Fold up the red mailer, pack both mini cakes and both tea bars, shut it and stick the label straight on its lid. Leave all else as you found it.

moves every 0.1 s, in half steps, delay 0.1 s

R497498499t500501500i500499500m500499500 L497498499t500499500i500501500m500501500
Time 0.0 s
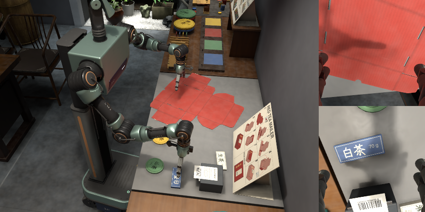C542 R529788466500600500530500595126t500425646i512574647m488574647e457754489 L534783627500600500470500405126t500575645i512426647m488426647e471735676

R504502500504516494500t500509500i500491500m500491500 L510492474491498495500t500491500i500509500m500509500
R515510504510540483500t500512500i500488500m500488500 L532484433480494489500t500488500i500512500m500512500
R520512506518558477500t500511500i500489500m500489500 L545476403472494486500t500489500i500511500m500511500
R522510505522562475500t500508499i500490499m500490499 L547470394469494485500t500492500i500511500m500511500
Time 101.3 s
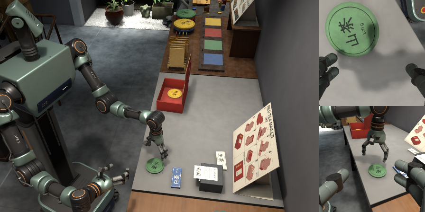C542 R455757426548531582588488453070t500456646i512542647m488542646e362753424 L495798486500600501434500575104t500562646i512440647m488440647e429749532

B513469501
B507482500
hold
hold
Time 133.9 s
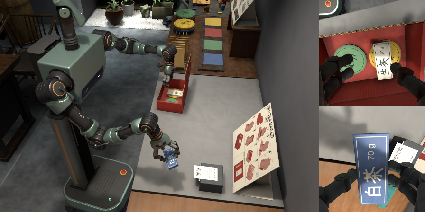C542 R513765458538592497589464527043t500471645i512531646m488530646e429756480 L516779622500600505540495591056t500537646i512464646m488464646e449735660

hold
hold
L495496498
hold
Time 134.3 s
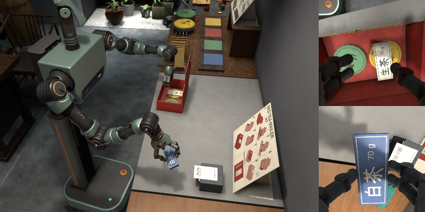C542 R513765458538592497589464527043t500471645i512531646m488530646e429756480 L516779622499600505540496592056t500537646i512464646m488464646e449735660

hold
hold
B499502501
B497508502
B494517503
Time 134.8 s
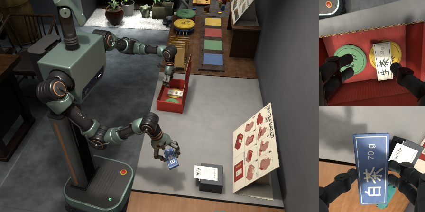C542 R513765459538592497589464527043t500471645i512531646m488530646e429756482 L516779623499600505540495592056t500537646i512464646m488464646e449735661

R497496503 B491526505
B488534508
L498500510 B485541510
B483548511
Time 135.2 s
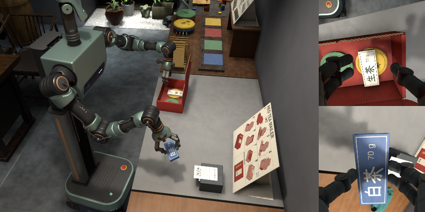C542 R515765475538592498589464529043t500471645i512531646m488530646e430756496 L514779640499600505538495592056t500537646i512464646m488464646e446735676

B481553512
B479559513
B477562514
B476565515
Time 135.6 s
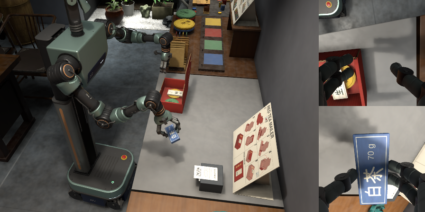C542 R516765506538592499588464532043t500471645i512531646m488530646e431756523 L509779670499600505535495594056t500537646i512464646m488464646e440735704

B475567516
B474570516
B474570516
B475568516
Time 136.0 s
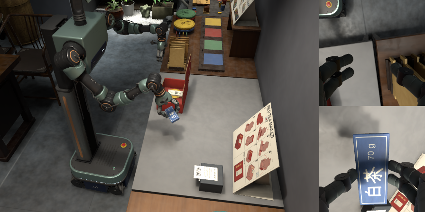C542 R516765542538592501586464536043t500471645i512531646m488530646e430756556 L502779706499600505530496595056t500537646i512464646m488464646e432735736

B476566515
B477564515
B478559514
B480554513
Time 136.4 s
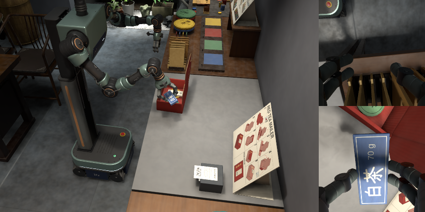C542 R515765576538592502585464540043t500471645i512531646m488530646e429756585 L494779739498600505526496596056t500537646i512464646m488464646e422735766

B483547510
B486540509
B488533508
B491524506
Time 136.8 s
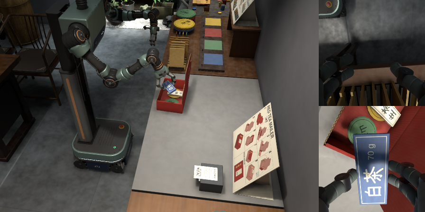C542 R514765598538592503583464542043t500471645i512531646m488530646e427756604 L488779760498600505523496597056t500537646i512464646m488464646e416735785

B494516503
B497508502
hold
hold
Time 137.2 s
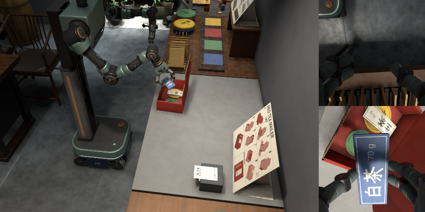C542 R513765603538592503583464543043t500471645i512531646m488530646e426756609 L486779766498600505523496597056t500537646i512464646m488464646e414735790

hold
hold
hold
R513516510491476510500
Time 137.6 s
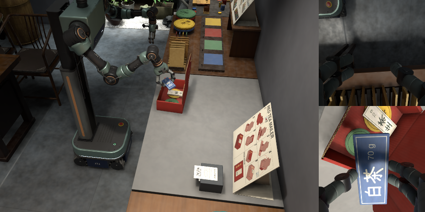C542 R513765603538592504583464543043t500471645i512531646m488530646e426756610 L486779765498600505523496597056t500537646i512464646m488464646e414735790

R531536515483452521500
R538544516481438526500
R533542516485438526500
R525536513487438525500
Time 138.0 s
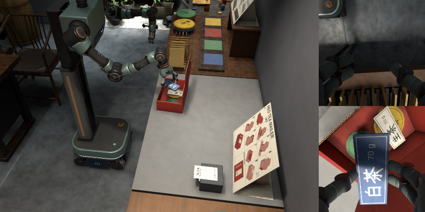C542 R520773606520598504564484575043t500471645i512531646m488530646e435749611 L486779765498600505523496597056t500537646i512464646m488464646e414735790

R520532511489438525500
R517528510488436523500
R517526510489440520500
R509514505495462513500
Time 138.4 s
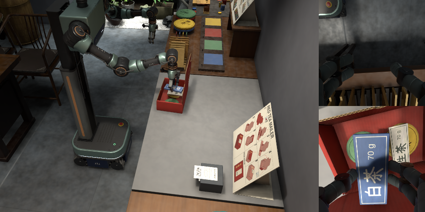C542 R524780609502600500527499596043t500471645i512531646m488530646e445739612 L486779765498600505523495597056t500537646i512464646m488464646e414735790

R502504499500486504500
R497498497 L497496497
hold
R497502497499500498500
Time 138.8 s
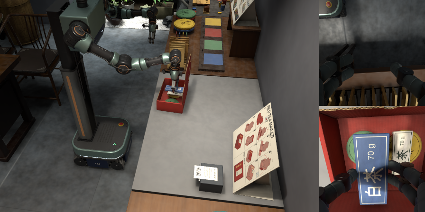C542 R524781609500600500521500598043t500471645i512531646m488530646e446737612 L486779765498600505523495597056t500537646i512464646m488464646e414735790

R498524495499496498500
R496550491500494500500
R495570489
R497580493500498500500
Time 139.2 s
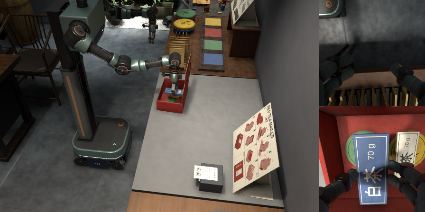C542 R524792608500600500518500598043t500471645i512531646m488530646e445739611 L486779765498600505523496597056t500537646i512464646m488464646e414735790

R497574497
R496562500
R497542499
R497524499
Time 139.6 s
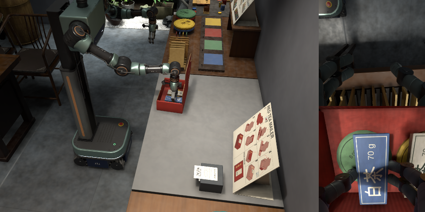C542 R524804608500600500518500598043t500471645i512531646m488530646e444739610 L486779765498600505523496597056t500537646i512464646m488464646e414735790

R497508499
R497502499
hold
hold
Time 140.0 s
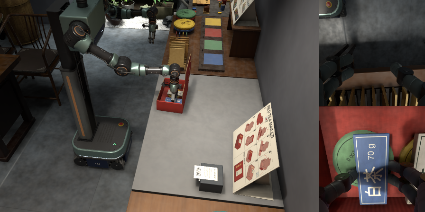C542 R524805608500600500518500598043t500471645i512531646m488530646e445739610 L486779765498600505523496597056t500537646i512464646m488464646e414735790

Rt500511497i500492498m500491498
Rt500504500i500497500m500497500
Rt500499500i500501500m500501500
Rt500498500i500502500m500502500
Rt500497500i500503500m500503500
Rt500497500i500504500m500504500
Rt500497500i500503500
